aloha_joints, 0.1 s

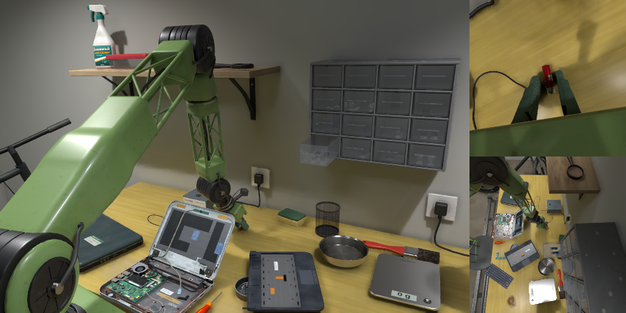R joints -18 61 109 35 -25 170, 905 213 9, 55 -8 -83, -14 -99 0, 29. Torso joints 733. Base. Camera -112 -528 667, 76 58 -29, 59 -81 -4
[-0.316, 1.067, 1.906, 0.616, -0.444, 2.964, 0.28, 0.733, 0.000, 0.000, 0.000]

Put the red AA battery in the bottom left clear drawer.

[-0.315, 1.070, 1.903, 0.613, -0.445, 2.966, 0.28, 0.733, 0.000, 0.000, 0.000]
